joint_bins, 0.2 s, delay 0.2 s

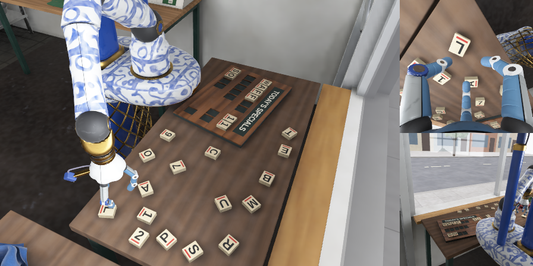R joints 86 47 23 92 -23 46 -163, 229 -476 62, 0 2 -100, -32 95 2, 63, tips 0 -39 147, 34 20 147, -34 20 147. Torso joints 575. Base. Camera 658 -837 777, -31 65 -69, 90 43 0

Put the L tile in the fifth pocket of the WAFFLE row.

129 133 130 120 124 133 126 113 128 128 128 128 128 128 128 128 128 128 128 128 128
